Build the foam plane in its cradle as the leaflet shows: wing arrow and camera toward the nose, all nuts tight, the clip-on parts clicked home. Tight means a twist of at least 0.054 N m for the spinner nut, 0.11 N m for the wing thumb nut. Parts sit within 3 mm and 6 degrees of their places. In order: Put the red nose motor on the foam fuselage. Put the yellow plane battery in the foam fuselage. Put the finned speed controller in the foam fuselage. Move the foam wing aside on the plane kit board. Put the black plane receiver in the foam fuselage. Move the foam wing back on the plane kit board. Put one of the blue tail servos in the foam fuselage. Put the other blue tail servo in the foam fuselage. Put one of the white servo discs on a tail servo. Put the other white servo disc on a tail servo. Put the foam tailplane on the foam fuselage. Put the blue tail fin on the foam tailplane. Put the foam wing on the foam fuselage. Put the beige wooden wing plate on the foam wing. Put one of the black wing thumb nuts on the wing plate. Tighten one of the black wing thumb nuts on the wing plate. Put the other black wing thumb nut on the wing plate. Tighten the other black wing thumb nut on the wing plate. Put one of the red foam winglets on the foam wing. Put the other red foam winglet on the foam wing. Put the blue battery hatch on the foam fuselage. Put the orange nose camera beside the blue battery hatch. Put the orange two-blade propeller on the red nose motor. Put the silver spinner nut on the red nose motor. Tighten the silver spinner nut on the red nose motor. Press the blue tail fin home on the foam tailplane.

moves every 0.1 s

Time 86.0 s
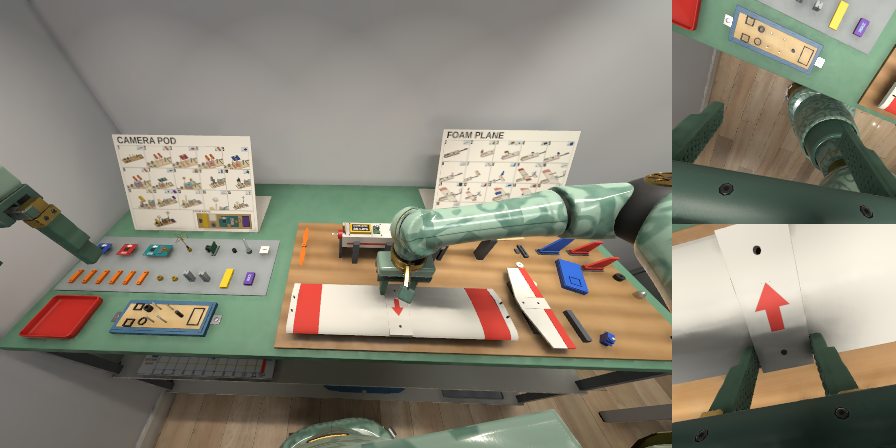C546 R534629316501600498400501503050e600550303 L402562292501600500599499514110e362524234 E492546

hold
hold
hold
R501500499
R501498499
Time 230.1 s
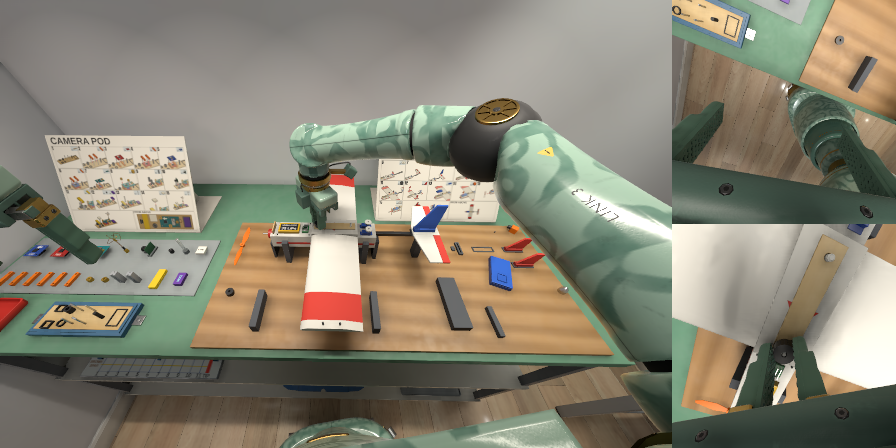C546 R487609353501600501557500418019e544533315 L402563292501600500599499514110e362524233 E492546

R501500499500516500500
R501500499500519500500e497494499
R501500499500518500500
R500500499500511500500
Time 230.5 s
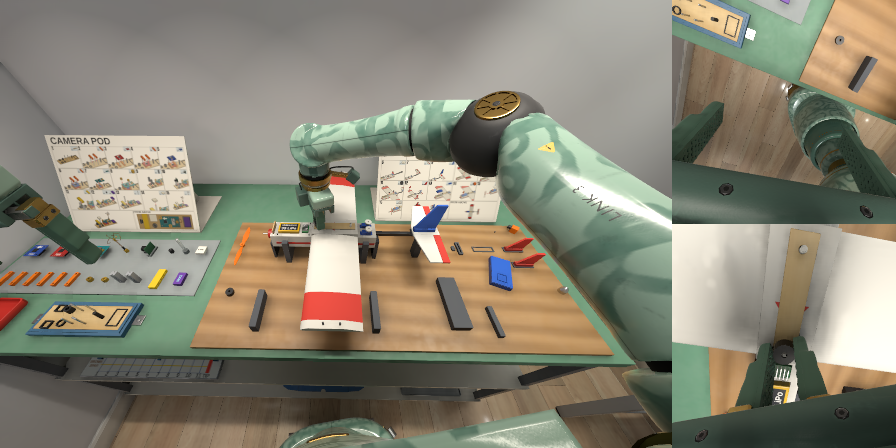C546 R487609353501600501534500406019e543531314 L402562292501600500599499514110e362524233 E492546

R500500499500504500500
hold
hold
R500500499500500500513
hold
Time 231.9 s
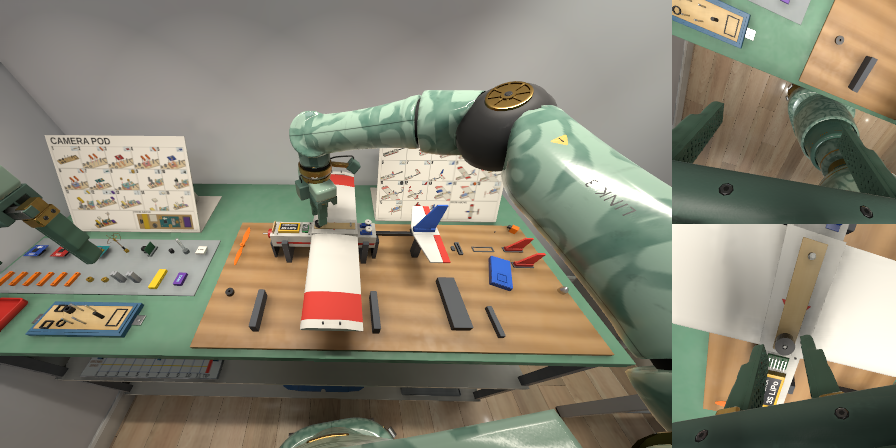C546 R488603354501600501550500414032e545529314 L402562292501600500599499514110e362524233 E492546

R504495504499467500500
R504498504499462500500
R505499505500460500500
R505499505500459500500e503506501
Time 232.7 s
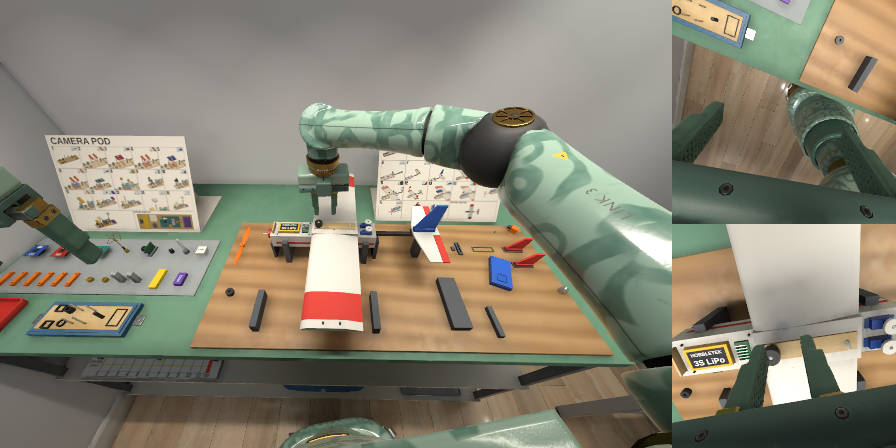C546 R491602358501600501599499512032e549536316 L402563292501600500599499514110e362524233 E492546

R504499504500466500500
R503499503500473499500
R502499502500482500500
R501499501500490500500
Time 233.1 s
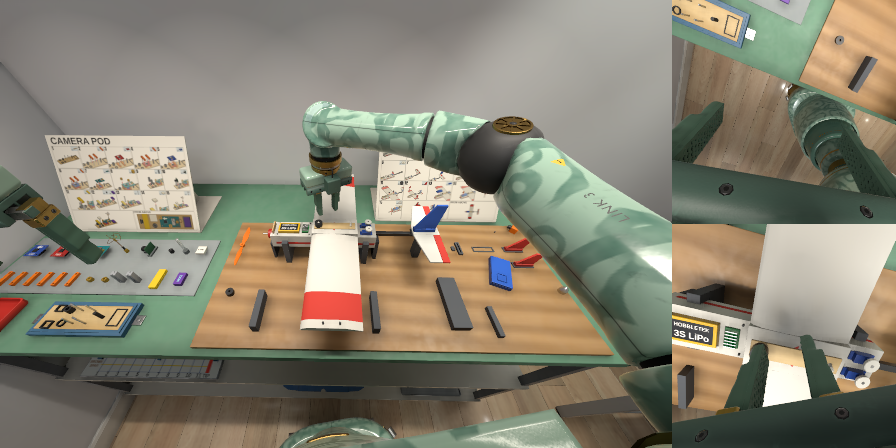C546 R492602359501600500589499545032e549538316 L402563292501600500599499514110e362524233 E492546

R501499500500496500500
hold
hold
B500500501
B499500508
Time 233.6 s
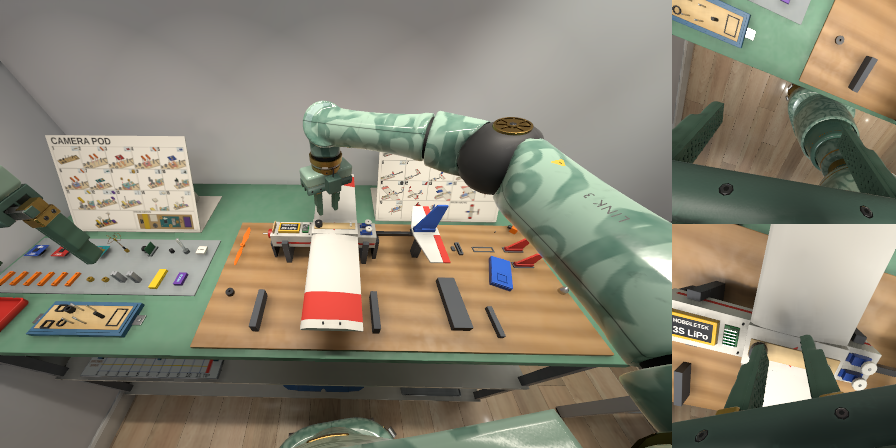C546 R493602359501600500588499547032e550538316 L402562292501600500599499514110e362524234 E492546

B496499520
B494499534
B492499547
B490498558
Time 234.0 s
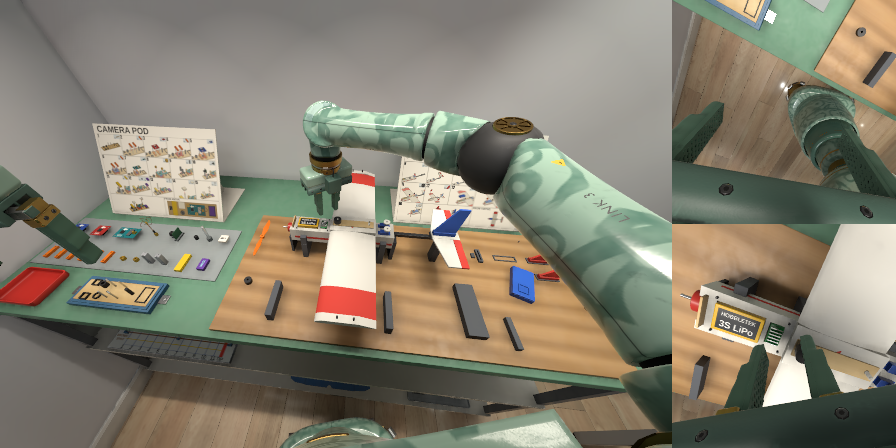C546 R493602359501600500588499547032e552538315 L402562292501600500599499514110e362524237 E492546

B488497567
B487497572
B487498576
B487498576
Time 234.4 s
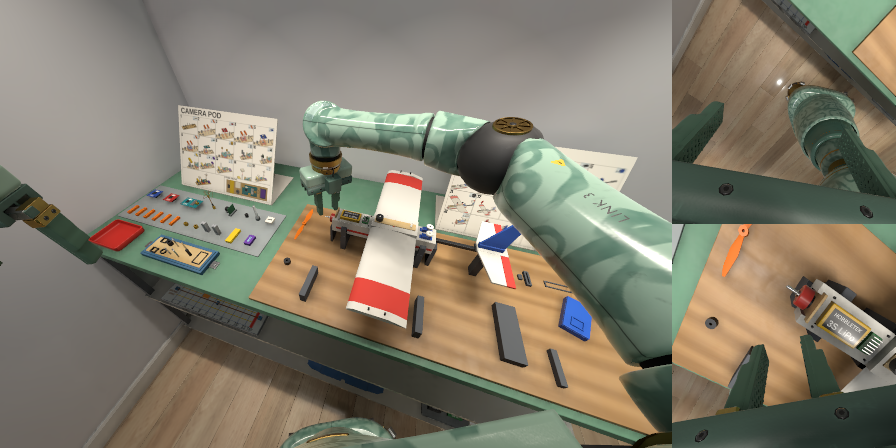C546 R493602359501600500588499547032e552538315 L402562292501600500599499514110e362524238 E492546

B487497573
B488498566
B490498557
B492499545
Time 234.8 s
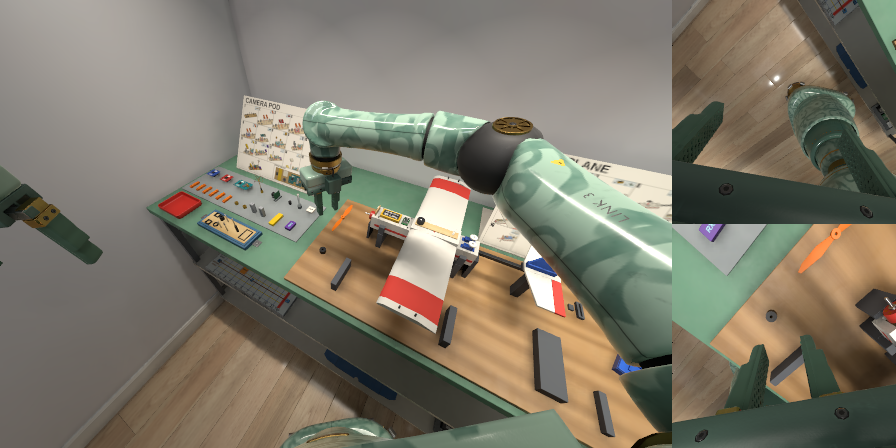C546 R493602359501600500588499547032e551538316 L402563292501600500599499514110e362524237 E492546

B494499533
B497499518
hold
hold
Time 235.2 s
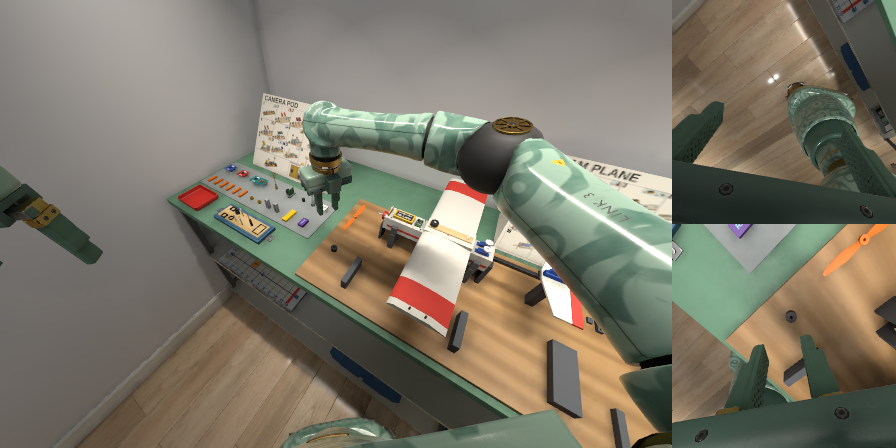C546 R493602359501600500588499547032e549538316 L402562292501600500599499514110e362524233 E492546

hold
hold
hold
hold
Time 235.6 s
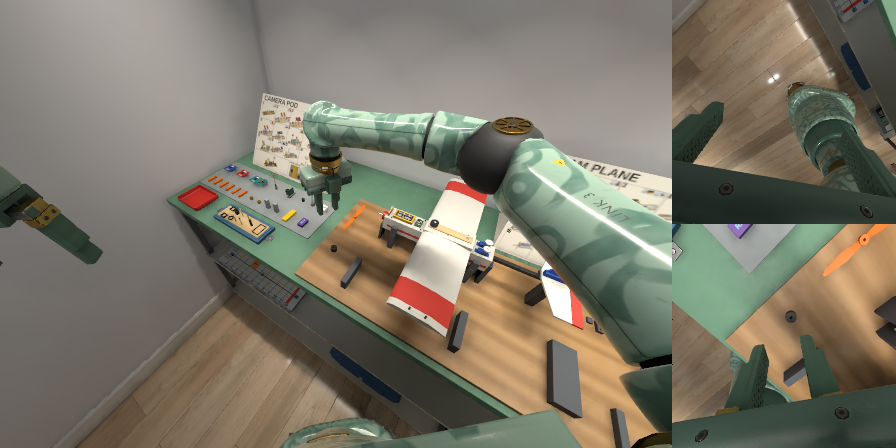C546 R493602359501600500588499547032e549538316 L402562292501600500599499514110e362524234 E492546

hold
R501507500
R501516500
R503530500
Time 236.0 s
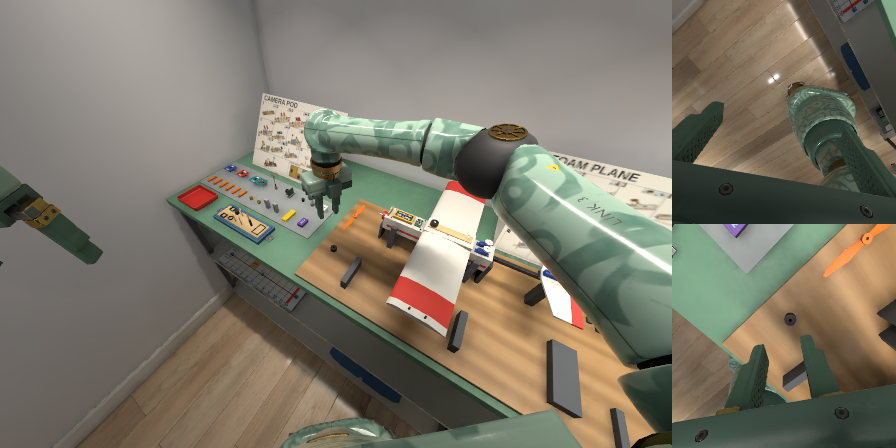C546 R493607359501600500588499547032e549540316 L402562292501600500599499514110e362524234 E492546

R503541500500501500500
R504547500
R504545500
R503534500
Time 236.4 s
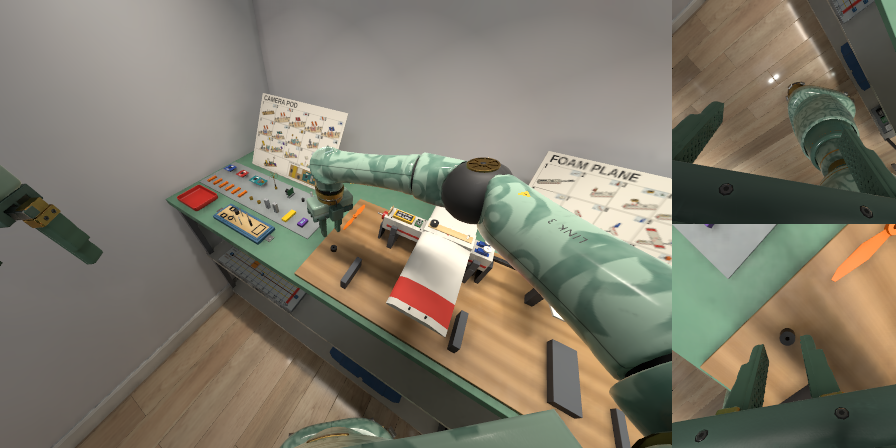C546 R495626359501600499589499546032e548551315 L402562292501600500599499514110e362524233 E492546

R502522500
R501511500
hold
hold
hold
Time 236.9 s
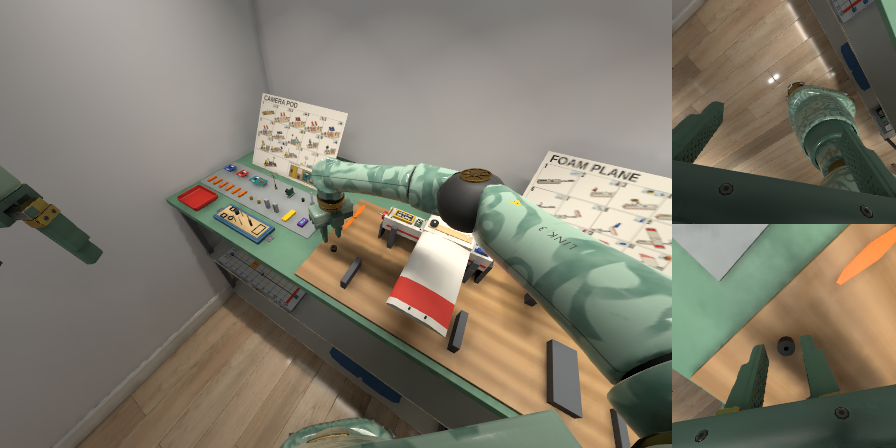C546 R495630359501600500589499546032e547555314 L402562292501600500599499514110e362524233 E492546

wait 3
R499499499
hold
hold
R500499500
hold
R501500499
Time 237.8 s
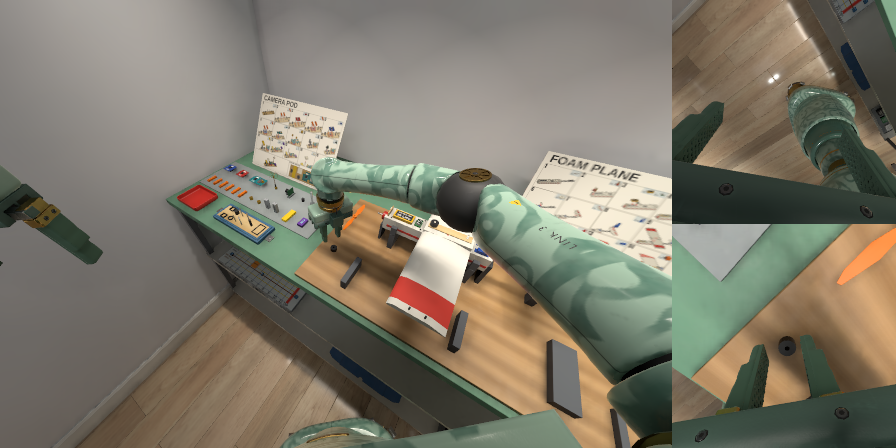C546 R495630359501600500589499546032e547555314 L402562292501600500599499514110e362524233 E492546

R501501498500497500500
R502502496500492500500
R504504494500487500500
R504506493500485500500
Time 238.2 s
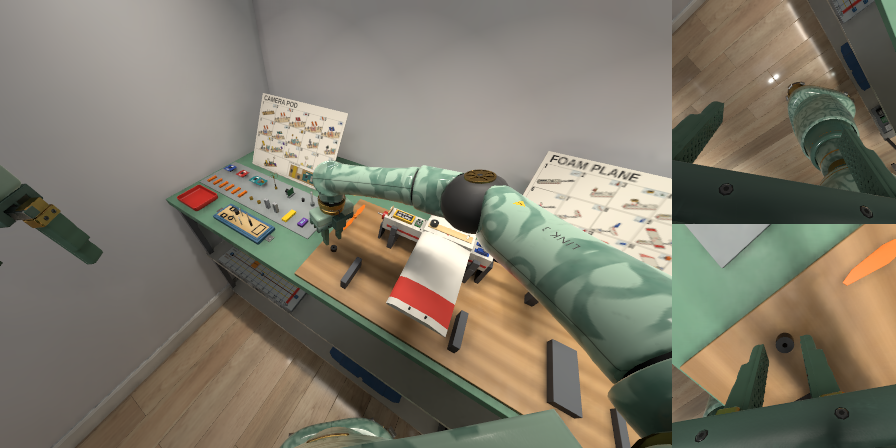C546 R496631358501600500582499558032e549556314 L402562292501600500599499514110e362524234 E492546

R504508493500486500500
R502510495500490500500
R502513498
R500514499e496505498
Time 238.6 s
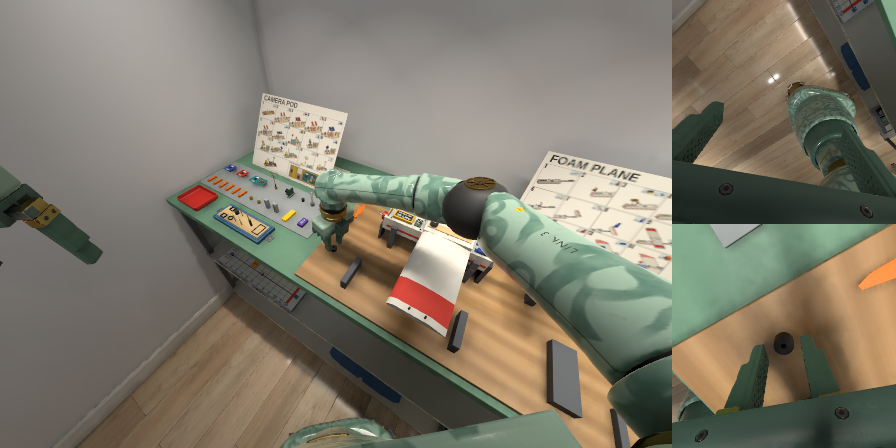C546 R497636356501600500574499567032e550559314 L402562292501600500599499514110e362524233 E492546

R500515500
R500511500
hold
hold
hold
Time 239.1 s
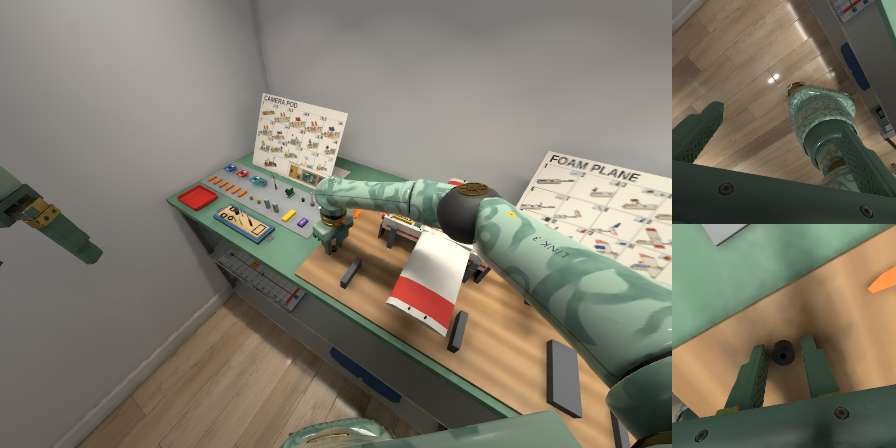C546 R497640356501600500574499567032e549561313 L402563292501600500599499514110e362524234 E492546

R500500500500500500468
hold
hold
hold
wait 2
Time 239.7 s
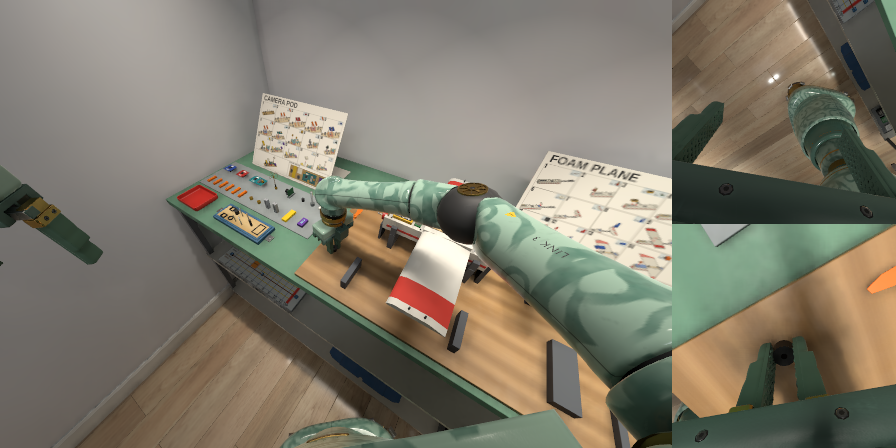C546 R497640356501600500574499567018e549561313 L402563292501600500599499514110e362524234 E492546

R500497499
R501493499500498500500
R506485499501494500500
R512479498500488500500
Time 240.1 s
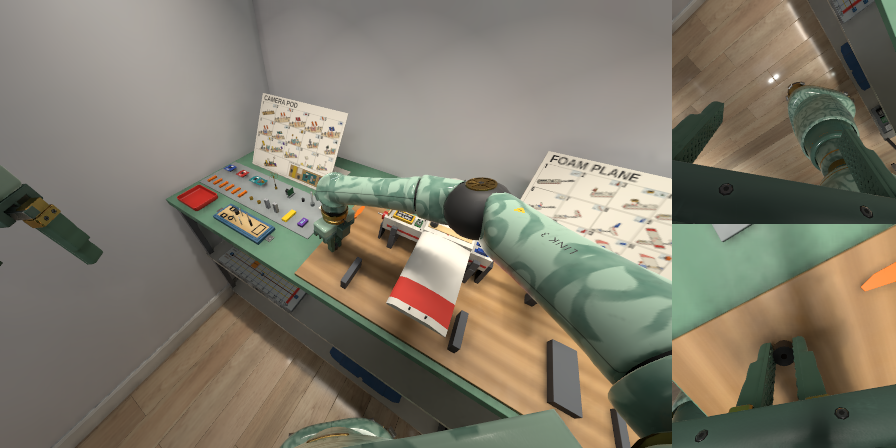C546 R498636356501600501570498571018e551559314 L402563292501600500599499514110e362524233 E492546

R521474496500480500500
R527473495500472500500
R533475494499466500500
R538478493499462500500
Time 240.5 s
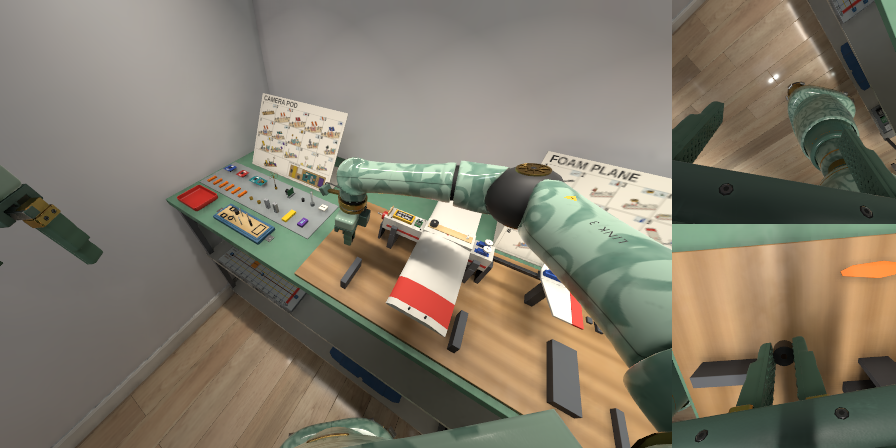C546 R510625354501600501534499594018e566553315 L402563292501600500599499514110e362524233 E492546

R540480493499459500500
R540480493500458499500e539491492
R540481493500459499500e537492490
R540481493500459499500e537493487
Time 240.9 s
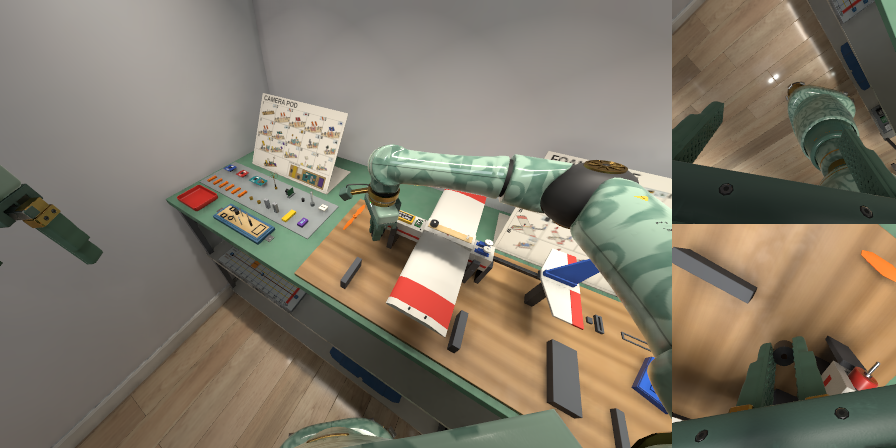C546 R527617351501600501475499597018e583550311 L402563292501600500599499514110e362524233 E492546

R541481493500458499500
R540480493500458499500
R540481492499459499500
R540482493499459499500
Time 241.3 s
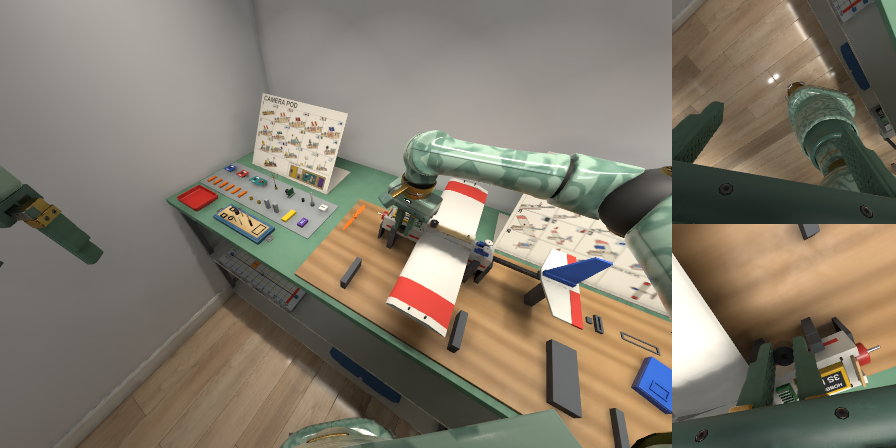C546 R543609348501600501424500565018e598548304 L402563292501600500599499514110e362524233 E492546

R540484493500458500500
R540486493500458500500
R540489493500459499500
R540492493500459499500
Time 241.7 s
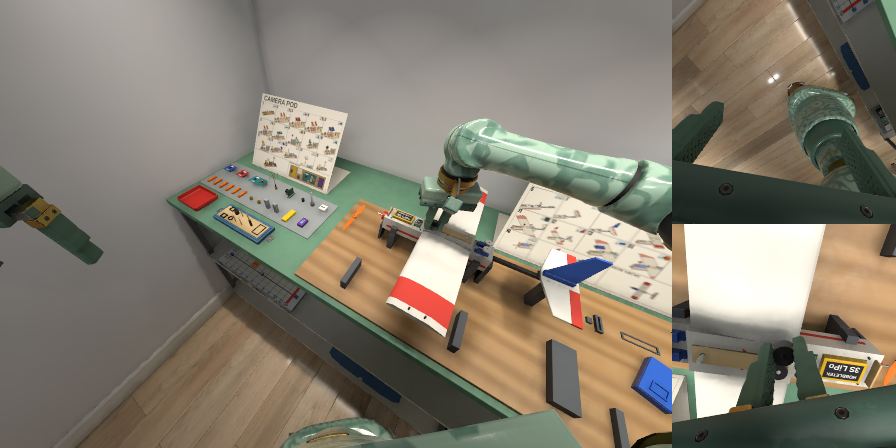C546 R560604345500600501400500510018e610548295 L402563292501600500599499514110e362524234 E492546

R539495493500459499500
R539498493500460499500
R535499494500464499500
R530499495500469499500
